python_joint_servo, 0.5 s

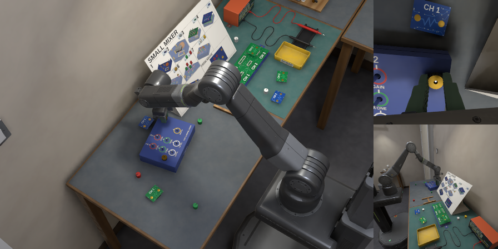R joints -6 53 70 0 57 164, 652 -5 68, -1 0 -100, 37 -93 0, 19. Torso joints 450. Base. Camera -75 752 1652, 34 -41 -85, -83 -56 -6
arm.servo_j([-0.101, 0.923, 1.224, -0.001, 0.998, 2.866])
arm.gripper.move(0.019)
torso.move(0.450)
base.move(0.000, 0.000, 0.000)

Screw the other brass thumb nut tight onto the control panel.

arm.servo_j([-0.101, 0.923, 1.223, -0.002, 1.002, 2.870])
arm.gripper.move(0.034)
